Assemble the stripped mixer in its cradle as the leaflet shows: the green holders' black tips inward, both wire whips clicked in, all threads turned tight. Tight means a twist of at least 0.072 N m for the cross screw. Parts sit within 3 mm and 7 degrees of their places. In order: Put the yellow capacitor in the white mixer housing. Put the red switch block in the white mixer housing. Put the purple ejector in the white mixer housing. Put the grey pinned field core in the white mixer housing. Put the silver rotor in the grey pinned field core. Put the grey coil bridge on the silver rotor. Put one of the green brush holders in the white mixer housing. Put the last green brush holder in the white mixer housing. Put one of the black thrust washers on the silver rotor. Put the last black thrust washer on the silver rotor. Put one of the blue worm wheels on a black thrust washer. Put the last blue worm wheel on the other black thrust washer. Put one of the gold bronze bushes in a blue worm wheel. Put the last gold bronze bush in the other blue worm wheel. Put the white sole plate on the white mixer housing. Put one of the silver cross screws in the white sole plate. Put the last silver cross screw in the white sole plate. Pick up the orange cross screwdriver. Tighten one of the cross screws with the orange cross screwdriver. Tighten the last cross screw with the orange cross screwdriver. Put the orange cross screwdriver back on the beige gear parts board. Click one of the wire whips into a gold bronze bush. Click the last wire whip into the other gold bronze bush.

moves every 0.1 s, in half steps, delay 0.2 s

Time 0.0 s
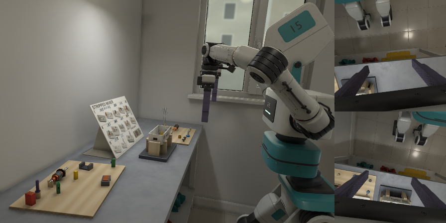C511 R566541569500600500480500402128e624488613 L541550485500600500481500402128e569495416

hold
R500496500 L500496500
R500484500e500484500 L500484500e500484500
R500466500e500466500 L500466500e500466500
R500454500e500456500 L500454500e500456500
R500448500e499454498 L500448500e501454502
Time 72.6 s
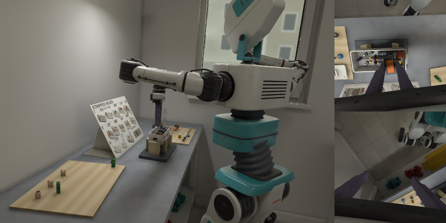C511 R613546599500600500418500443128e686494589 L492578556500600499483499401031e464507485

hold
hold
hold
hold
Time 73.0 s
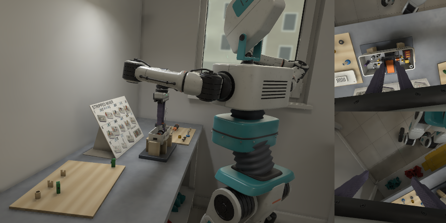C511 R613546599500600500418500443128e686494589 L495578561500600500475500403031e466507491

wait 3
L498514501
L497526503499498498500
L497528503
L498524501
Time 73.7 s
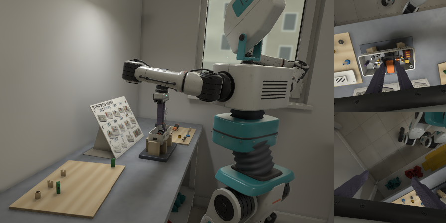C511 R613545599500600500418500443128e686494589 L494580561500600500475500403031e466508491

L500522500
L500518500
L500516500
L500516500
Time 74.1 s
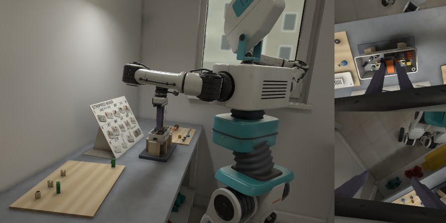C511 R613546599500600500418500443128e686494589 L494585561501600500476500403031e465511492

L500510500
hold
hold
L500500500500500500510
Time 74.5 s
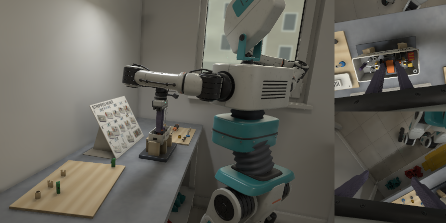C511 R613546599500600500418500443128e686494589 L494589561501600500476500403031e465512492

L500500500500500500504
hold
hold
hold
hold
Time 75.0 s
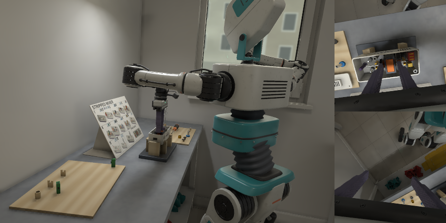C511 R613546599500600500418500443128e686494589 L494589561501600500476500403041e465512492

L500498500
L500488500
L500476500
L500470500
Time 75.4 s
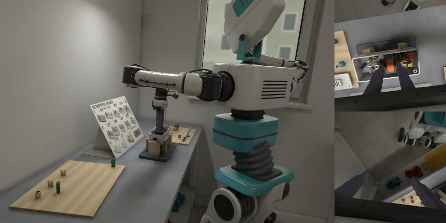C511 R613546599500600500418500443128e686494589 L494589561501600500476500403035e465512492

L500470500
L500482500
hold
hold
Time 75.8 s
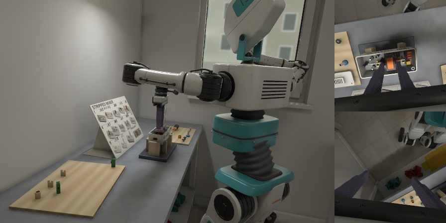C511 R613546599500600500418500443128e686494589 L494583561501600500476500403035e465510491

hold
hold
L489500485500490500497
L475500468500476500500
L456500447501462502500
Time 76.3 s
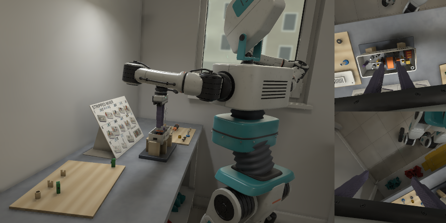C511 R613546599500600500418500443128e686494589 L494582561501600500476500403035e465509492

L442504430499450503500
L435508420500442500500
L429512416500438500500e488504403
L428518414498438501500e495506405
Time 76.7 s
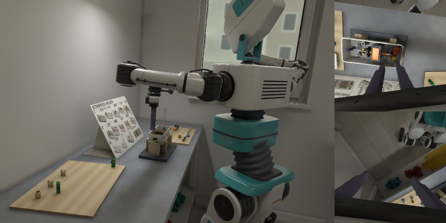C511 R613546599500600500418500443128e686494589 L483583548500600500508500400032e462510479

L431524417498438501500e501510411
L431530417500438500500e507514412
L431532417500440500500
L434538418498442501500
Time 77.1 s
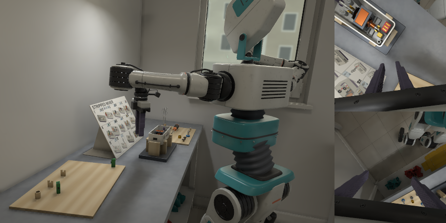C511 R613546599500600500418500443128e686494589 L468587529500600500554500416032e460512457

L433540421498442501500
L436538424500444500500
L441534428500448500500
L455526445500460500500
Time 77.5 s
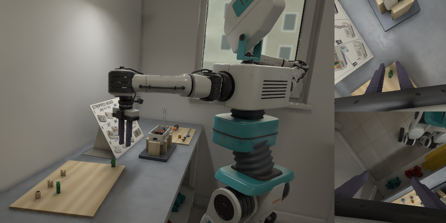C511 R613546599500600500418500443128e686494589 L453595512500600500585500448032e464515440

L469518464499474503500
L484510482499486503500
hold
hold
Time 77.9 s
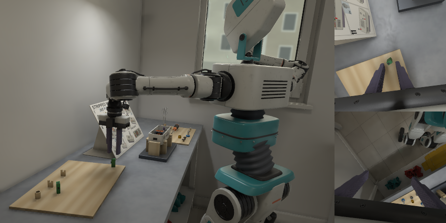C511 R613545599500600500418500443128e686494589 L444601501500600500596500472032e467516431

hold
hold
hold
L501500502
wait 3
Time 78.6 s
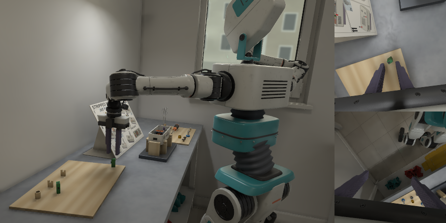C511 R613546599500600500418500443128e686494589 L444601501499600500596500473032e467516431

L500500500500514500500
L501500502500528500500
L501502502500546500500
L501502502499562498500
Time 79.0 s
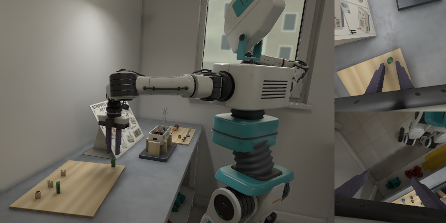C511 R613546599500600500418500443128e686494589 L444601501499600500594501466032e467516431

L501502502499572498500
L501504502502578499500
L501504502502578499500
L501506502500574500500
